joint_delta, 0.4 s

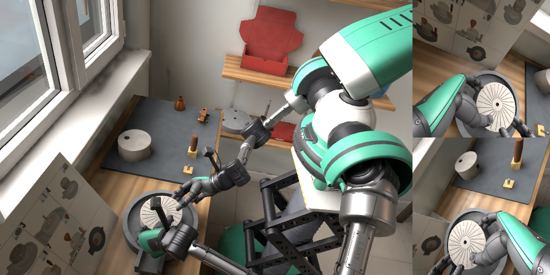R joints 38 -2 -67 96 -8 -99 171, 462 129 103, 66 52 -54, 18 -81 -56, 65, tips 15 6 124, 25 86 125, 7 86 125, -10 40 66, -22 39 60. L joints 43 65 -51 98 88 -49 68, 511 218 104, -9 -81 -58, -79 -29 54, 66, tips 15 -6 124, 24 -87 125, 7 -87 125, -10 -40 66, -21 -39 59. Torso joints 289. Base. Camera 454 682 849, -6 -76 -64, -99 -5 14

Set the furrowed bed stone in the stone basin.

R487505508513493506491492t500509500i499501501m499499500r500500500l500499500 L498497501495512498487496t500500500i500505500m500503500r500500501l500500501 B500500500
